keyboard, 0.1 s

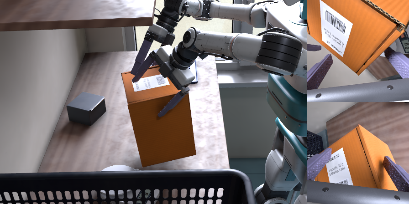R -80 736 1334, -46 80 -39, 34 56 75, 127. L -59 736 1192, -56 80 22, 55 56 -62, 127. Base. Camera 1045, -3 54 84, 100 6 0

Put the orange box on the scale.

R> a15 s15 e1 x1 L> a18 s15 e1 x1
